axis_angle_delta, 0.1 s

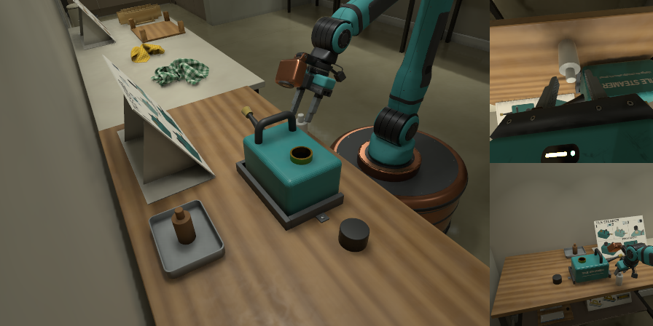R 600 -52 94, 48 -4 -88, 9 100 0, 50. Camera 1247 487 583, -49 -62 -62, -74 67 -9

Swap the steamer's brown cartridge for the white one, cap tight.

position: 0.0 0.0 0.0; rotation: 0.01 0.11 -0.99 0.5; gripper: 1.0
